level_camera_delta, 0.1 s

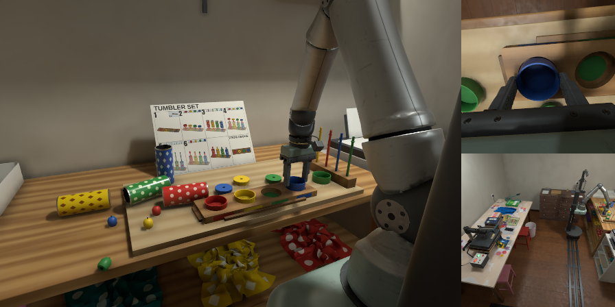R 219 356 769, 0 100 0, -90 0 -43, 64. Base. Camera 419, 0 33 95, 100 -1 0

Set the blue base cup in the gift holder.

R500509499500500500497
